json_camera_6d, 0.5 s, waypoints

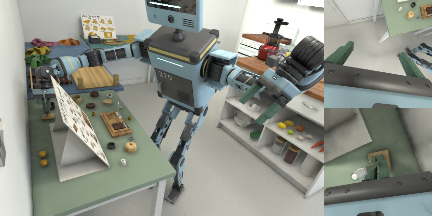R -609 20 1141, 7 100 2, -95 7 -32, 6. L 269 4 646, -60 71 37, -6 -50 87, 110. Base. Camera 678, 11 -87 -49
{"right": {"position": [-0.609, 0.020, 1.141], "rotation": [0.320, 0.002, -0.947, -0.945, 0.070, -0.319], "gripper": 0.006}, "left": {"position": [0.269, 0.004, 0.646], "rotation": [-0.801, -0.494, -0.339, -0.059, -0.498, 0.865], "gripper": 0.110}, "base": [0.000, 0.000, 0.000]}

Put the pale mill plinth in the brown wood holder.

{"right": {"position": [-0.601, -0.100, 1.150], "rotation": [0.347, 0.006, -0.938, -0.935, 0.084, -0.345], "gripper": 0.000}, "left": {"position": [0.269, 0.004, 0.646], "rotation": [-0.801, -0.494, -0.339, -0.059, -0.497, 0.865], "gripper": 0.110}, "base": [0.000, 0.000, 0.000]}
